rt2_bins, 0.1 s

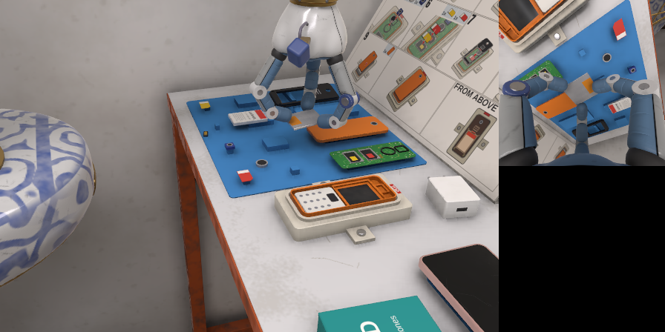R 499 -22 55, -3 -1 -100, -42 91 1, 41, tips 0 -31 133, 23 12 131, -24 14 133. Camera 228 -538 337, 30 80 -52, 93 -36 -1

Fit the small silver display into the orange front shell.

0 128 111 127 128 128 128 185 128 128 128 128 128 128 128 128 128
